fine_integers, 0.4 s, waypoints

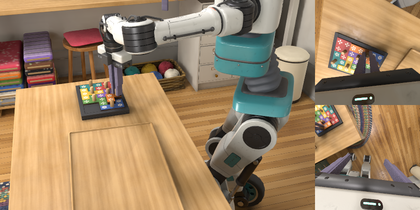R 358 -105 291, 0 0 -100, 0 -100 0, 128. L 454 232 52, 0 0 -100, -91 42 0, 13. Base. Camera -88 1368 767, 27 -80 -53, -95 -32 0
35793,-10454,29057,-31393,-5,-10,12800,45412,23184,5191,16853,-26468,39,1276,0,0,0

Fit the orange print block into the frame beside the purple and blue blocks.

35790,-10453,29057,-31394,-6,-11,12800,45437,23101,4112,16967,-26392,32,0,-7,-6,-1
